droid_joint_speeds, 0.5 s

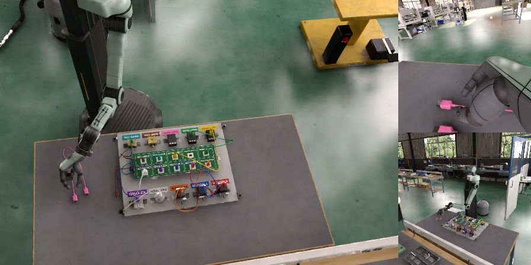R joints 78 24 93 -22 -66 82, 192 -722 842, 40 -57 -72, -82 -58 0, 12, tips 20 33 148, 21 77 150, 8 52 89, -13 49 78. Torso joints 513. Base. Camera 902 -1220 2754, -13 47 -87, 92 39 8

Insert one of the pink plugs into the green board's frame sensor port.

[0.00, 0.10, -0.25, 0.06, 0.18, -0.06, 0.87, 0.000, -0.009, 0.003, 0.000, 0.015, 0.001, 0.000, 0.000, 0.008, 0.000, 0.001, 0.007, 0.000, 0.000, 0.000, 0.000]
